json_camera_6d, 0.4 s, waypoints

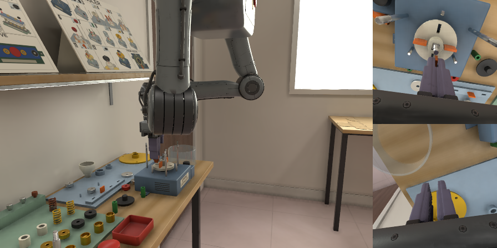R -114 69 1132, 1 98 19, -48 17 -86, 13. L -106 105 933, 1 98 18, -30 18 -94, 3. Base. Camera 383, -1 -98 -19
{"right": {"position": [-0.114, 0.069, 1.132], "rotation": [0.879, 0.082, -0.470, -0.477, 0.170, -0.863], "gripper": 0.013}, "left": {"position": [-0.106, 0.105, 0.933], "rotation": [0.954, 0.048, -0.295, -0.298, 0.178, -0.938], "gripper": 0.003}, "base": [0.000, 0.000, 0.000]}

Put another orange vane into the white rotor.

{"right": {"position": [-0.114, 0.069, 1.131], "rotation": [0.879, 0.082, -0.470, -0.477, 0.169, -0.863], "gripper": 0.013}, "left": {"position": [-0.103, 0.105, 0.938], "rotation": [0.942, 0.049, -0.332, -0.335, 0.182, -0.924], "gripper": 0.000}, "base": [0.000, 0.000, 0.000]}
